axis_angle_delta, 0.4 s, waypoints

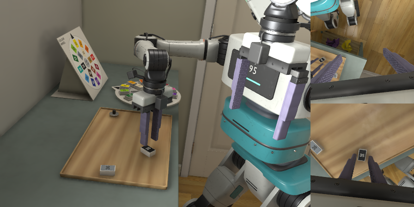R 415 -92 62, 0 -1 -100, -92 -38 0, 37. L 319 222 285, 0 0 -100, 0 100 0, 128. Base. Camera 760 633 551, -40 -82 -41, -91 40 8

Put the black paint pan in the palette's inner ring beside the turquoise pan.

right position: 0.0 0.0 -3.5; rotation: 0.60 -0.80 -0.02 0.3
left position: 0.0 0.0 0.0
base: 0.0 0.0 0.0
